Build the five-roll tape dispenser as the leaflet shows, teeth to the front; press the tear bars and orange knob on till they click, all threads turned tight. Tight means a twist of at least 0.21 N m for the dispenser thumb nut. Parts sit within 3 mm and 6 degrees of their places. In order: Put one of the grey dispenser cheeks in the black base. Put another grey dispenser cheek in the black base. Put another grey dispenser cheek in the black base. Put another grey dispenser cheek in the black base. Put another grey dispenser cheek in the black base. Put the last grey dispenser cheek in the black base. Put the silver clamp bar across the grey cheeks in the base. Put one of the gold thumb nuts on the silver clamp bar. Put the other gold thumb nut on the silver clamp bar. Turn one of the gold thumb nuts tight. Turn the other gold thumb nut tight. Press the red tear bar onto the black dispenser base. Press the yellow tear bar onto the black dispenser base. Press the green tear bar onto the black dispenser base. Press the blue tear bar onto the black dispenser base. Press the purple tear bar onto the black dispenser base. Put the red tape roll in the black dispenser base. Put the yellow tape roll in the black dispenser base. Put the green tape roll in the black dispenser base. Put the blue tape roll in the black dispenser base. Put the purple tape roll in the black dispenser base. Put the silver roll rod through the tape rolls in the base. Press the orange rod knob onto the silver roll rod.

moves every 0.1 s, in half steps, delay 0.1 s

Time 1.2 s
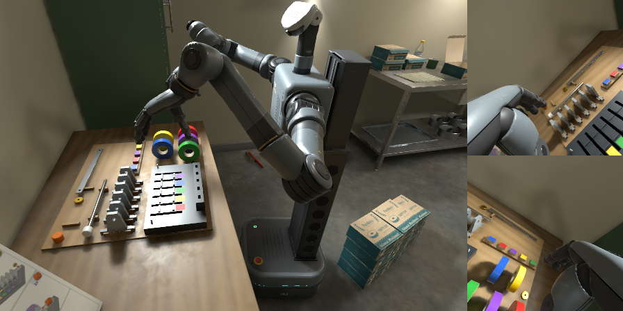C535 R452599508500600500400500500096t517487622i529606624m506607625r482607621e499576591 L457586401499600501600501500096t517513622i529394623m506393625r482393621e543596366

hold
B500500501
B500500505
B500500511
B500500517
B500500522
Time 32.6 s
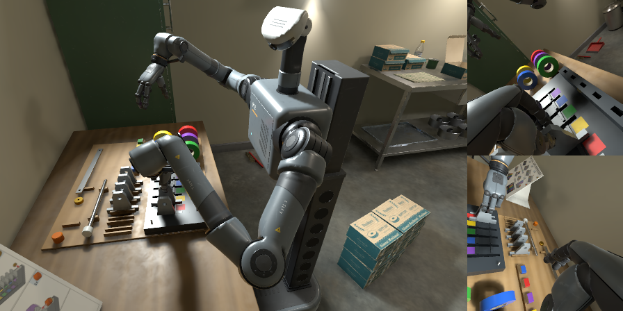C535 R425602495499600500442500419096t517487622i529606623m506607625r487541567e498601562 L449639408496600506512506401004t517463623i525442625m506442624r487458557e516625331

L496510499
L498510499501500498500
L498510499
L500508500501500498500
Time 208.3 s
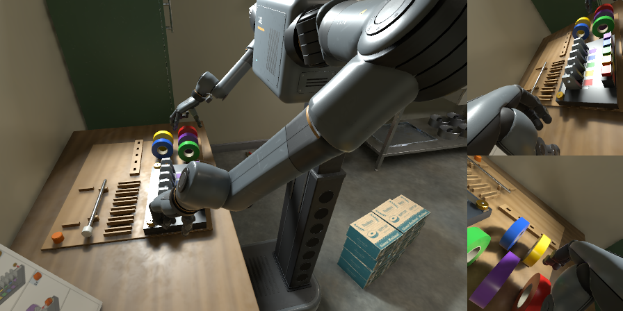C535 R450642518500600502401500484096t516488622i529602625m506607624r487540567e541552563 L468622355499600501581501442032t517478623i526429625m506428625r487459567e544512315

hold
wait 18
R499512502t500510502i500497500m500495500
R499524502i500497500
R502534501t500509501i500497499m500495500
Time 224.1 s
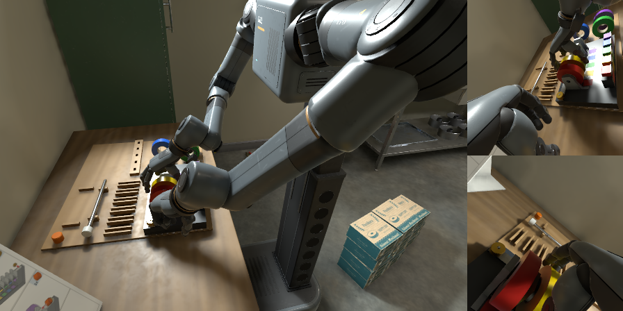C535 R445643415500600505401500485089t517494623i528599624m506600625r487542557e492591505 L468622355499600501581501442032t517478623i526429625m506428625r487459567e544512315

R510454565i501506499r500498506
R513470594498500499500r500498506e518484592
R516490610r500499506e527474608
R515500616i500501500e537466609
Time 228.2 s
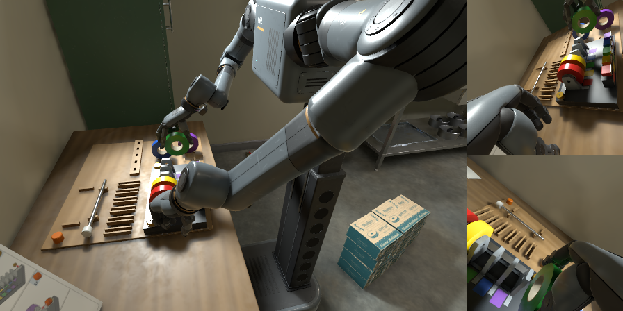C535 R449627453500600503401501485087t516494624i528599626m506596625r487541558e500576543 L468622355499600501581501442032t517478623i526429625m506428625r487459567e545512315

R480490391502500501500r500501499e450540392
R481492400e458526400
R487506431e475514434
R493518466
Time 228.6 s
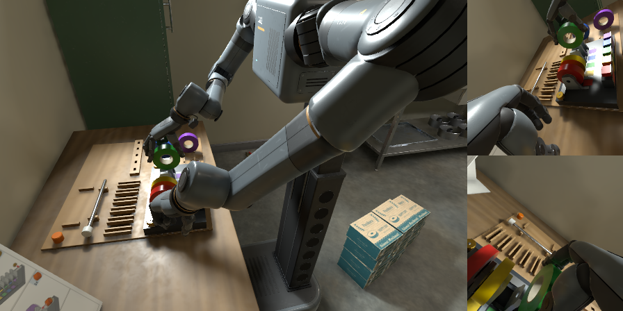C535 R445625429500600504401501485087t516493624i528598626m506595625r486542557e489585519 L468622355499600501581501442032t517478623i526429625m506428625r487459567e545512315

R497514490
hold
R501498503
hold
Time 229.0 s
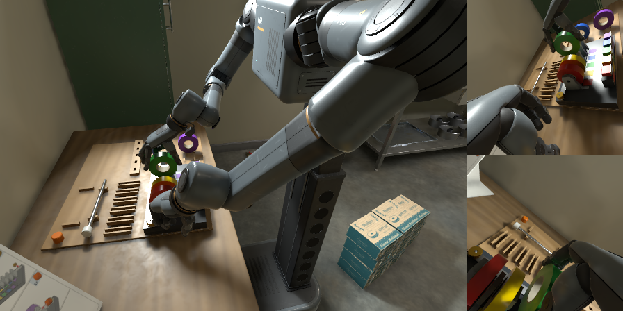C535 R444628425500600504401501485087t516493624i528598626m506595625r486543556e488586515 L468622355499600501581501442032t517478623i526429625m506428625r487459567e544512315

R501502498
R498510499496500501500
R497522501492500499500
R499540504
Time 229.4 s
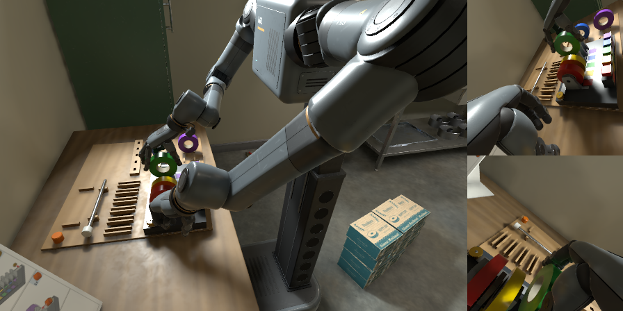C535 R444629424500600503401500485087t516493624i528598626m506595625r486543556e488587515 L468622355499600501581501442032t517478623i526429625m506428625r487459567e544512315

R499554504496500499500
R500560500
R501556498e505504498
R503540499t503520503
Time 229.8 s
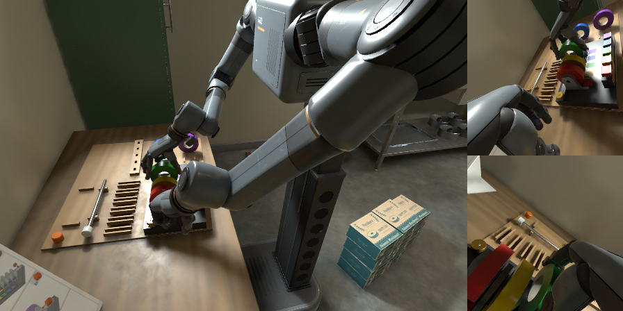C535 R443639425501600500401500485087t516493624i528598626m506595625r486543556e491588516 L468622355499600501581501442032t517478623i526429625m506428625r487459567e544512315

R499522502
hold
R502502501
R502500501
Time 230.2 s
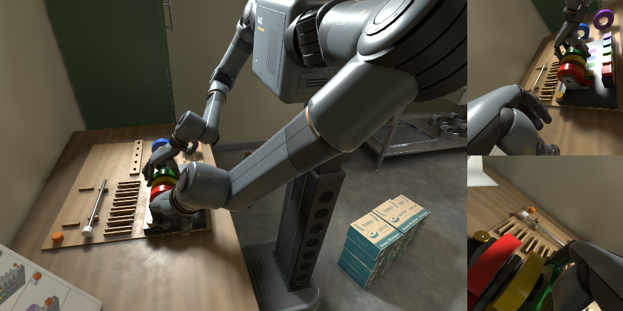C535 R443646425500600499401500485087t517493624i528597626m506594625r486543556e492588516 L468622355499600501581501442032t517478623i526429625m506428625r487459567e544512315

hold
Rt500515503i500496501m500494500
Rt500505501i500499500m500498500
R500498500t500499500i500501500m500501500
R500496500i500502500m500501500
R500492500t501499500i500503499m500502500
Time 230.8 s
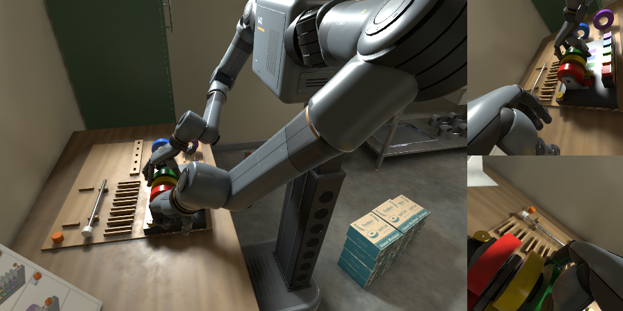C535 R443645425501600500401500485090t517490623i528598626m506596625r486543556e492588516 L468622355499600501581501442032t517478623i526429625m506428625r487459567e544512315

R499478502t500499500i500503499m500502500
R496468511t500496499i500503499m500507500r500499502
R487474548i500504499m500510500r500499505
R477488587i500504499r500498506e509470574
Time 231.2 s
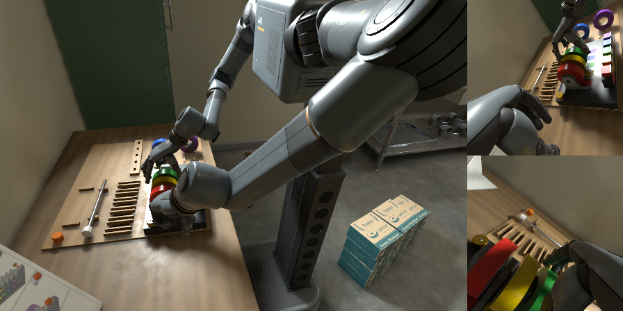C535 R443641426500600499401500485094t517489623i529601625m506599625r486542557e491588517 L468622355499600501581501442032t517478623i526429625m506428625r487459567e544512315

R472496607i500503499m500504499r500498506e513460588
R471500615502500501500i500502499r500499505e517454587
R471500615r500500504e521448584
R470500612e521442578
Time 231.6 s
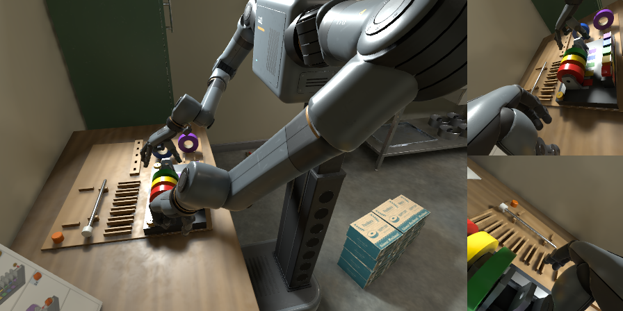C535 R437640447500600500401500485096t517487622i529604624m506607625r487540564e494580535 L468622355499600501581501442032t517478623i526429625m506428625r487459567e544512315

R470502612e523438572
R470500612e521436565
R471500611502500501500e520436556
R473504603e519442543
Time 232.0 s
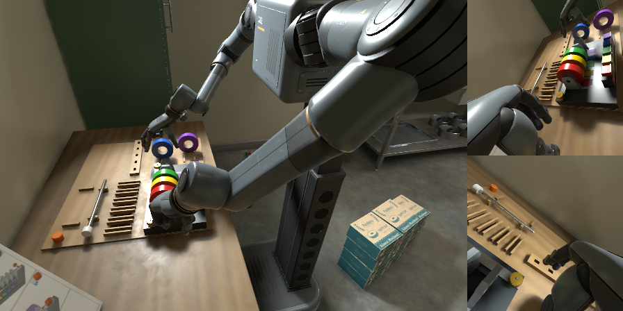C535 R431639472500600500401500484096t517487622i529602625m506607624r487540566e499566551 L468622355499600501581501442032t517478623i526429625m506428625r487459567e544512315

R481512570
R492520535
R496516511
R499506502
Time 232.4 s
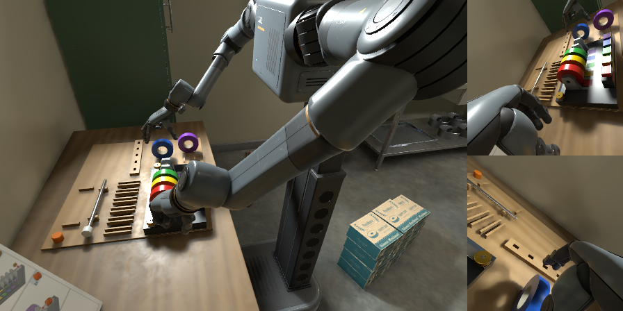C535 R427642488500600501401500484096t517487622i529602625m506607624r487540566e502558557 L468622355499600501581501442032t517478623i526429625m506428625r487459567e544512315

hold
hold
R500510500t500503501i500499500m500497500
R500522500t500505501i500497500m500495500
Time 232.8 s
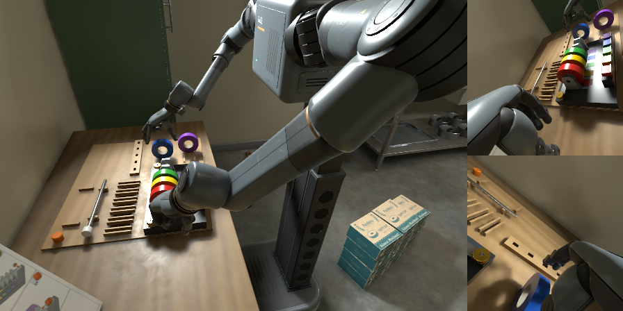C535 R427642488500600501401500484096t517487622i529602625m506607624r487540566e502559557 L468622355499600501581501442032t517478623i526429625m506428625r487459567e544512315

R502534501t500504501i500497499m500494500
R503540499t500504501i500500499m500494500
R503536499t500508500m500494500
R502526501i500498499m500494500
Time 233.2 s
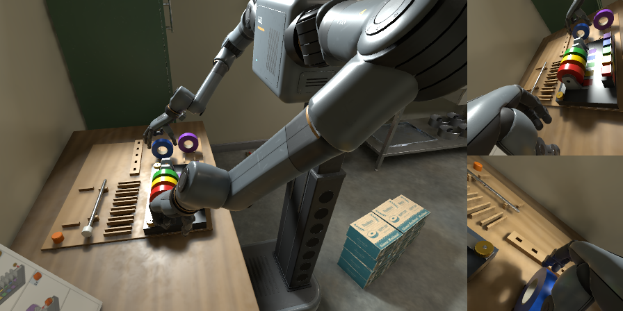C535 R427649488500600501401500484091t517491623i528597625m506600624r487540566e503563555 L468622355499600501581501442032t517478623i526429625m506428625r487459567e544512315

R501514503t500506500i500496500m500495500
R500506500t500505501i500499500m500498500
Rt500512502i500496501m500494500r500500498
Rt500520503i499492502m500491501r500500497
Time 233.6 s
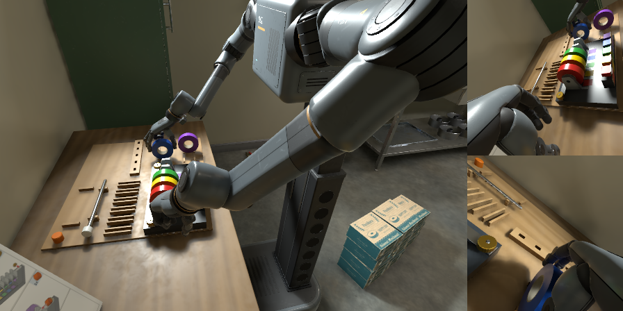C535 R427652488499600501401500484086t517495623i528598624m506597624r487540566e504565554 L468622355499600501581501442032t517478623i526429625m506428625r487459567e544512315

Rt501522502i499491502m500490501
R499500502t501523501i499490501m500489500r500500497
R499486502r500500497
R500462500
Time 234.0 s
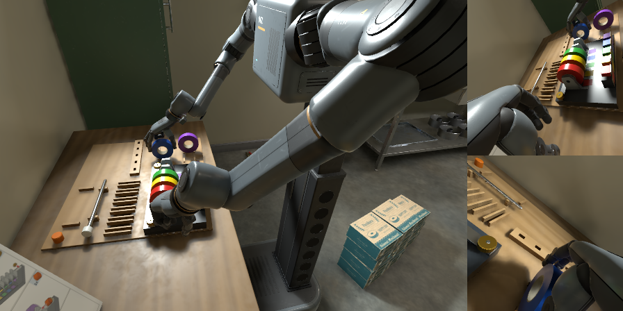C535 R427652488500600501401500484083t517497624i528597625m506597625r487540563e504565554 L468622355499600501581501442032t517478623i526429625m506428625r487459567e544512315

R502428494t501521501m500488500r500500497e487454523
R505404485
R512404455
R521422425r500501498
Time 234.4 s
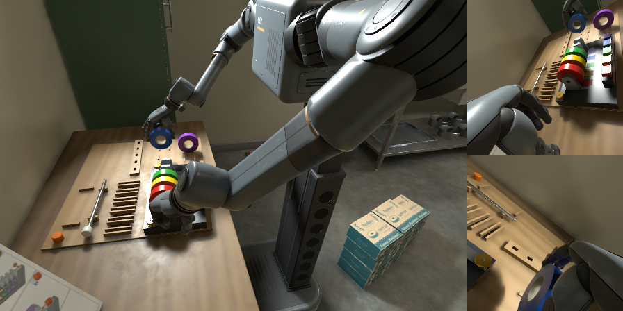C535 R428636486499600501401499485083t517497623i528597625m506597625r487540559e502557558 L468622355499600501581501442032t517478623i526429625m506428625r487459567e544512315

R529450398
R531474384e464564442
R533486378t502521501r500501499e458570427
R535488379e460570415
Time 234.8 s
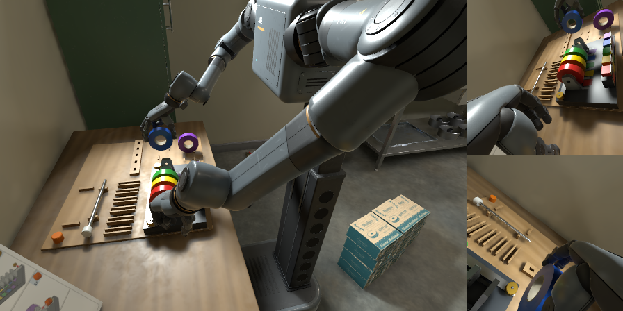C535 R434626463500600501401500485083t517497623i528597625m506597625r487541558e496564551 L468622355499600501581501442032t517478623i526429625m506428625r487459567e544512315

R535490381e463564408
R531490390e467552409
R523504423
R513516458
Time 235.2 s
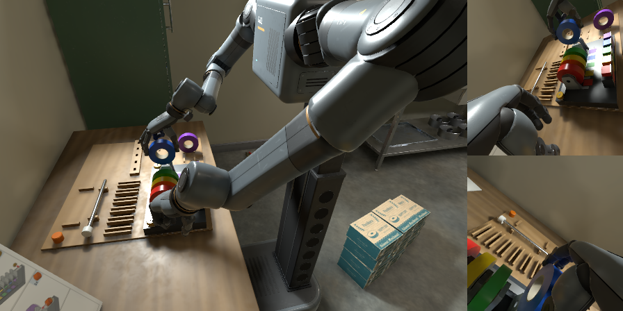C535 R441625438500600501401500485083t517497624i528597625m506597625r487542557e488578532 L468622355499600501581501442032t517478623i526429625m506428625r487459567e544512315

R505514485
hold
hold
hold
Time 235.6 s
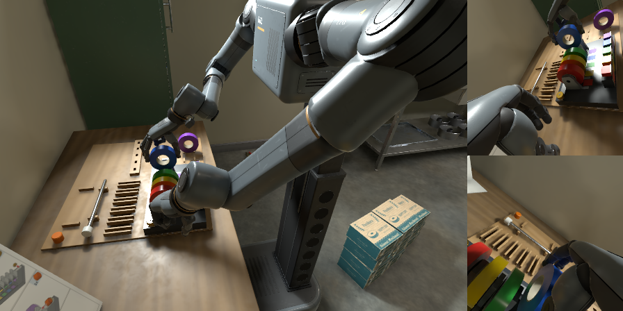C535 R442627435500600501401500485083t517497624i528597625m506597625r487542557e487581527 L468622355499600501581501442032t517478623i526429625m506428625r487459567e545512315

R501512498502500501500
R501526498506498500500
R501542498
R500552500
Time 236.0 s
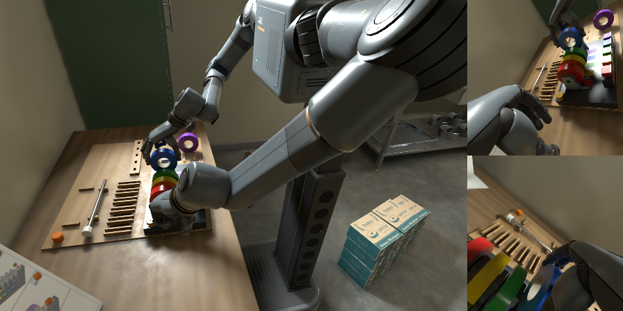C535 R442631435500600504401500484083t517497624i528597625m506597625r487542557e488581526 L468622355499600501581501442032t517478623i526429625m506428625r487459567e544512315

R501558503e508506496
R501552503e506504496
R500536500e506504496
R500520500e503504497
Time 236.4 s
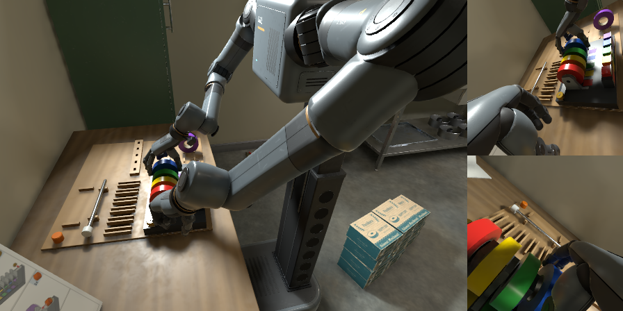C535 R442643435500600504401501484083t517497624i528597625m506597625r487542557e489583525 L468622355499600501581501442032t517478623i526429625m506428625r487459567e544512315

R500508500
hold
hold
Rt500511501i500495501m500494500
R500496500t500499500i500499500m500499500
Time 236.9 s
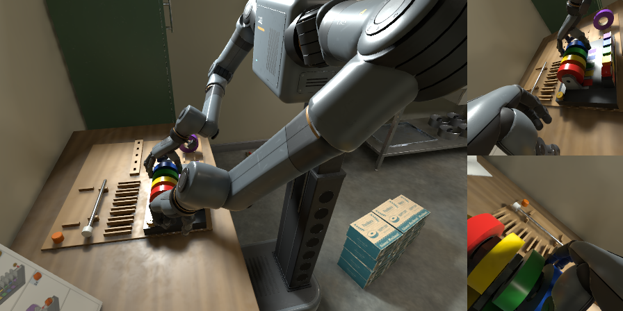C535 R442645435500600504401500484084t517497623i528597625m506597625r487542557e490583524 L468622355499600501581501442032t517478623i526429625m506428625r487459567e544512315

R500494500i500501500m500501500
R499492502t500499500i500502500m500502500
R501480504t500499500i500503500m500503500
R502470513t500498500i500503500m500503500
